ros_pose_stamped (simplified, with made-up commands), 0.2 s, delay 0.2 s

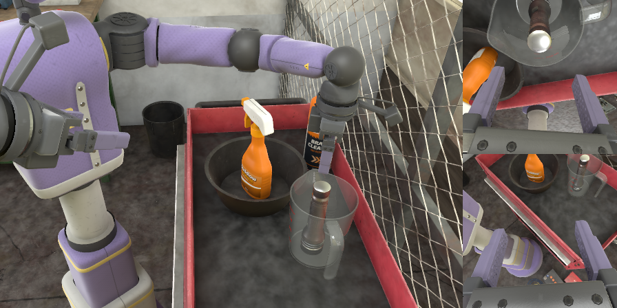R 354 -55 1424, -22 82 -53, 97 26 0, 68. L 415 336 1224, -2 -1 -100, 55 -84 0, 68. Camera 761 -198 1699, -60 52 -61, 66 76 0
right_pose: {position: {x: 0.3543, y: -0.0548, z: 1.4241}, orientation: {x: -0.532, y: -0.695, z: -0.294, w: 0.384}}
right_gripper: {position: 0.0680}
left_pose: {position: {x: 0.4149, y: 0.3361, z: 1.2238}, orientation: {x: 0.958, y: 0.286, z: -0.010, w: 0.002}}
left_gripper: {position: 0.0680}

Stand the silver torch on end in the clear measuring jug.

right_pose: {position: {x: 0.3543, y: -0.0549, z: 1.4241}, orientation: {x: -0.532, y: -0.695, z: -0.294, w: 0.384}}
left_pose: {position: {x: 0.4104, y: 0.3332, z: 1.2544}, orientation: {x: 0.958, y: 0.285, z: -0.012, w: 0.003}}
